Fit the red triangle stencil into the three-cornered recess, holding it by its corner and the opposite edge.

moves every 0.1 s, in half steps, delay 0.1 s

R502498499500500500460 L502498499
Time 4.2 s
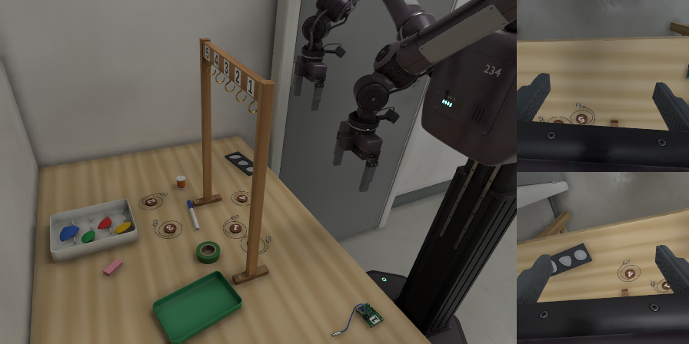C533 R546596504500600500534500406110e599505553 L567614429500600500534500406110e608495384

R496500501500500500460 L507494496
R487502503498500500460 L515490489500498500500
R470504507496500499500 L528478476500494500500
R447508514493502496500 L542466461500490500500
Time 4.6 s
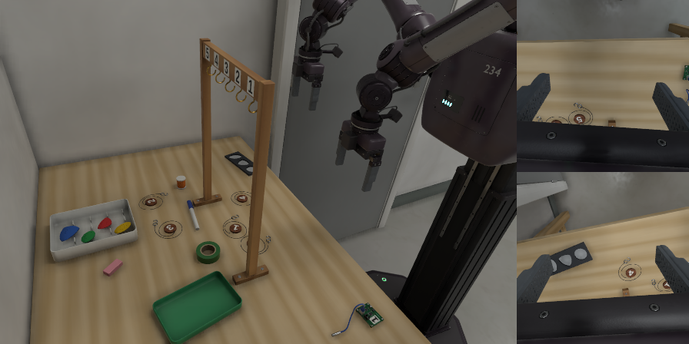C533 R542597506501600498534498406100e597505552 L570611426500600500536500407110e611492381

R428512518491502496460 L555456449500486500500
R415516521491502496461 L565448443500484500500
R412516522491502496500 L568446440500484500500
R412514522490502498500 L567448442500486500500e569492416
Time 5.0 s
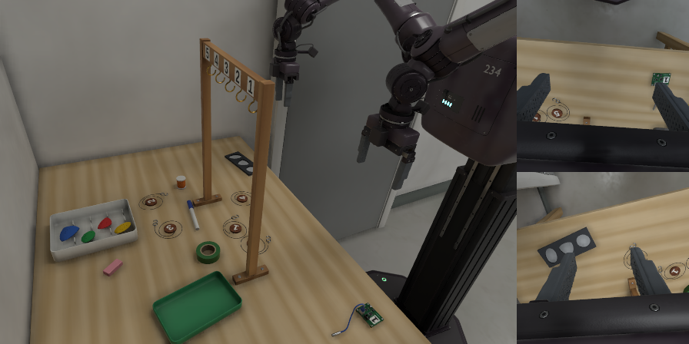C533 R523600510506599491532490406047e586506546 L583601414500600500546500411110e626485367

R423512521490502498500 L560454448500488500500e552514410
R437510516492502498500 L549462458500490498500e537526420
R455506510496500499500 L536472469499492498500e525522446
R473504508498500500500 L523482481498494500500
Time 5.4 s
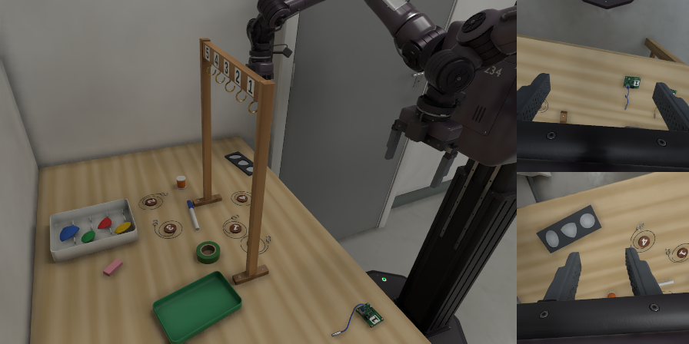C533 R508603514508599485531483406047e576508539 L593592405500600500554501416110e637489350

R488502505 L514490491
hold
R502496499
hold
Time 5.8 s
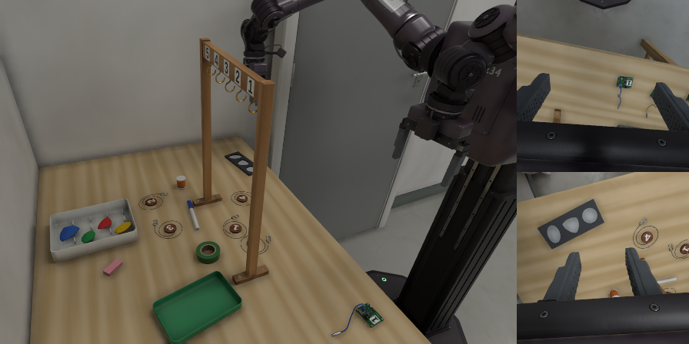C533 R507603515508599485531483406047e575508538 L594591404500600500554500416110e639489349

hold
hold
hold
R504496499 L505498497
hold
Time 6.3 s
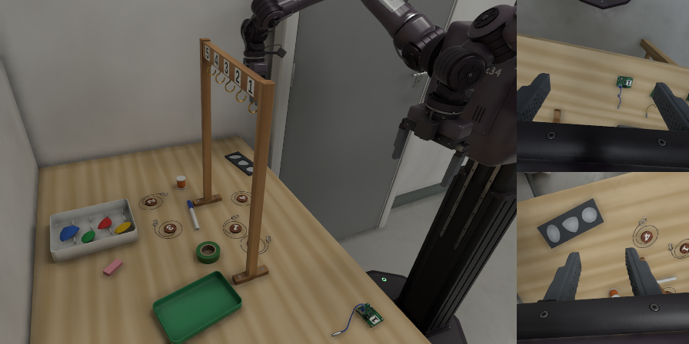C533 R507603514508599485531483406047e575508538 L594591404500600500554500416110e639489349

hold
R504498499
hold
B500499501
B503495506
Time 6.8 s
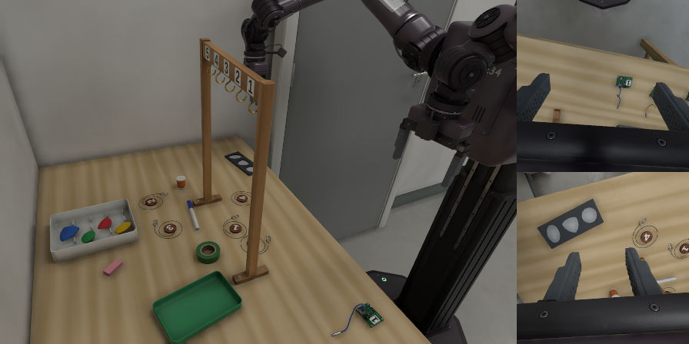C533 R507603514508599485531483406047e575508538 L595591404500600500554500416110e639489349

B509488515
B515480525
B520472534
B526465543
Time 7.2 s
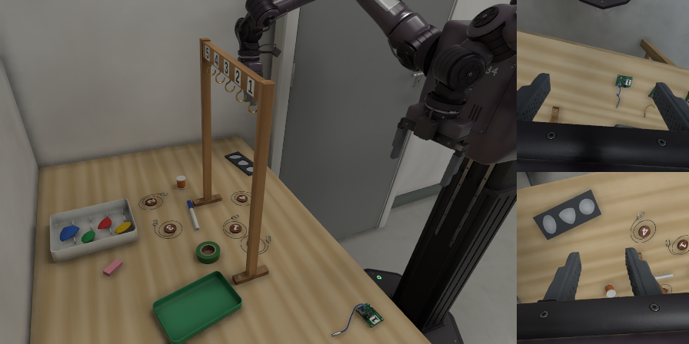C533 R495603509509599486537483409047e560508537 L590591404500600500560500420110e637489353

R500500502 B530460550
B534455557
B537452562
B540449565
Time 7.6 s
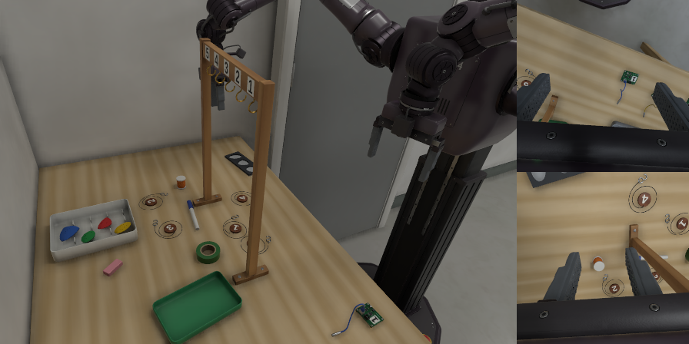C533 R470603496511599487550483415047e526508532 L579591407500600500571500430110e633489364

B541447567
B542447568
B541448567
B539450565
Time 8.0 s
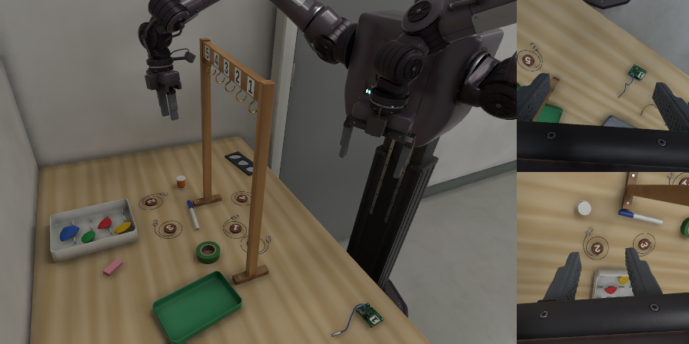C533 R438603470514599489567483427047e486508517 L564591406500600500584500446110e626489375

B536453561
B533457555
B529461548
B524467541
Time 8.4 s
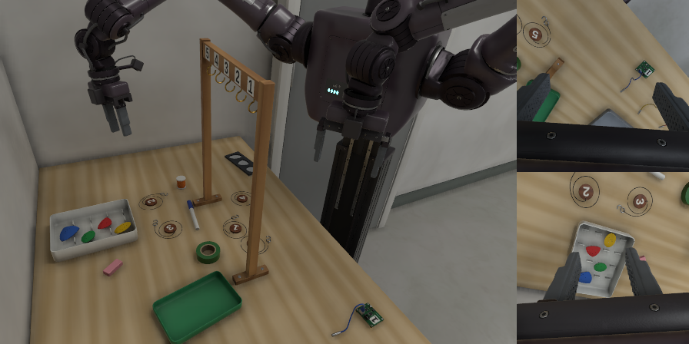C533 R416603443515599492579483440047e456508499 L551591402500600500592500462110e619489383

B519474533
B513482523
B507490513
hold
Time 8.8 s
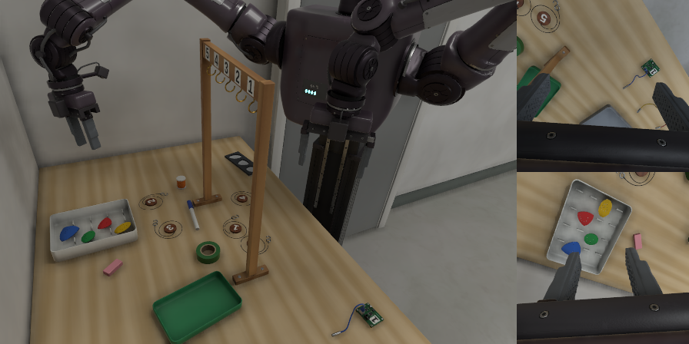C533 R407603428516599494584483448047e444508490 L545591399500600500596500471110e615489386

hold
hold
hold
hold
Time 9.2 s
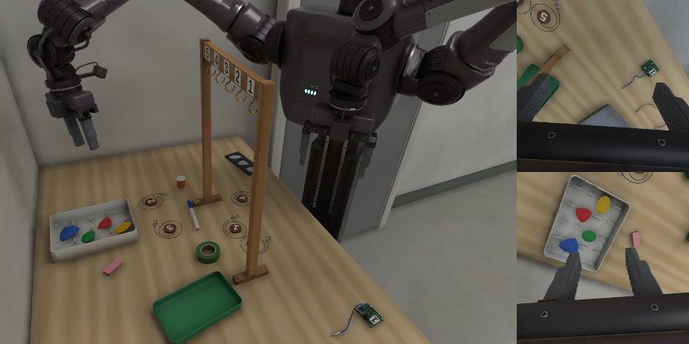C533 R408602428516599493584483448047e444508490 L546591400500600500596500471110e615489386

hold
hold
hold
hold
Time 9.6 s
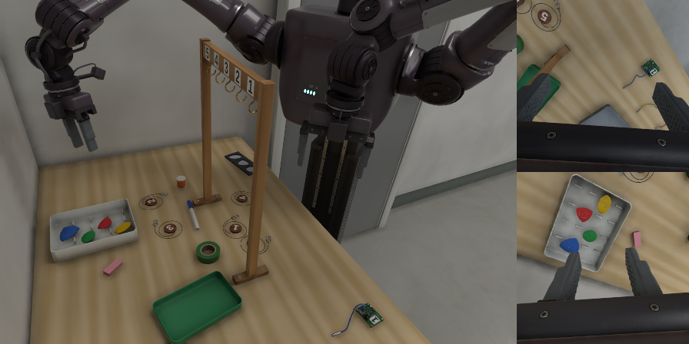C533 R407603428516599494584483448047e444508490 L545591400500600500596500471110e615489386

hold
R502500500 L502502500
R502508500e499510494 L502510500e496510499
R502520500e499524494 L502520500e498522500
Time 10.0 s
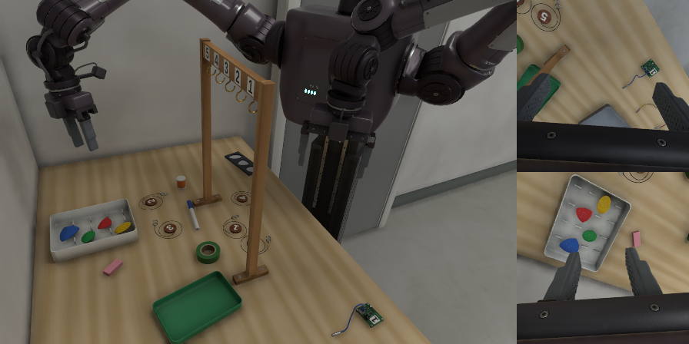C533 R407603428516599493584483448047e444509489 L545592400500600500596500471110e614490386

R504530501e499536494 L504532501e498534500
R504540501e499542496 L504542501e495540497
R504550501e496546493 L504550501e489544493
R502546500e497544493 L502546500e491542496
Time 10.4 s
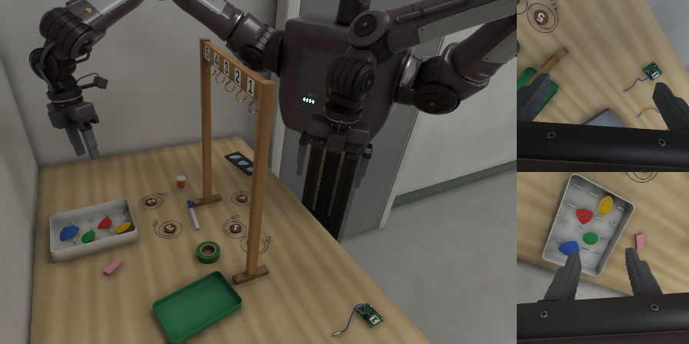C533 R407612428516599494584483448047e443518489 L545600400500600500596500471110e614498385

R502538500e499542494 L501540502e496540499
R503536503e499540496 L503538503e498542500
R503536503e499542496 L504538501e498542500
R504538501e499542494 L504540501e496542499
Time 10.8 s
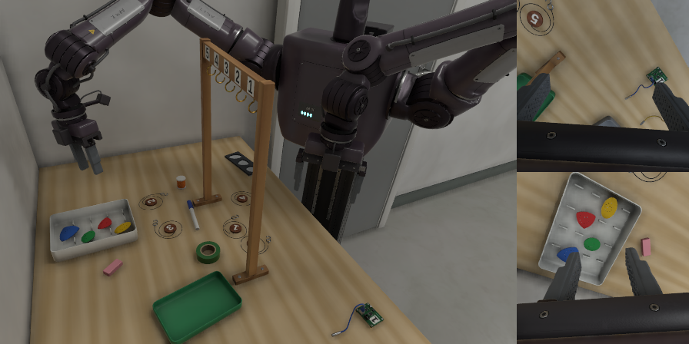C533 R407621428516599494584483448047e443527490 L545610400500600500596500471110e614507385

R502538500e499542494 L502540500e496542499
R502538500e499542494 L502538500e496542499
R504536501e499540494 L502538500e498540500
R504536501e499540494 L504538501e498540500
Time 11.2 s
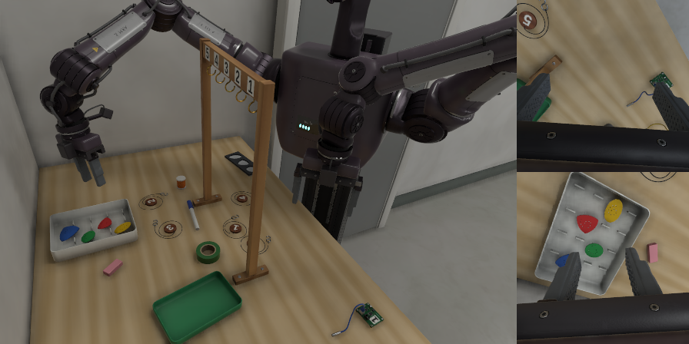C533 R407630428516599494584483448047e443536489 L545619400500600500596500471110e614517385

R504536501e499540494 L504538501e498540500
R502538500e499542494 L502538500e496540499
R502536500e499540494 L502538500e498540500
R502530500e501538496 L502530500e501538502
